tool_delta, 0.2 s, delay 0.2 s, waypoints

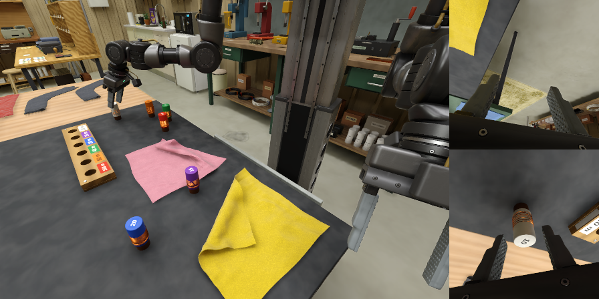R -457 311 801, -42 91 5, -11 0 -99, 49. L 191 243 126, -27 87 -42, 84 0 -54, 66. Base. Camera 1189, -1 57 82, 100 2 0

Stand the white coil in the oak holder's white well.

R501501531500500500500 L500501500500502500500 B500500500
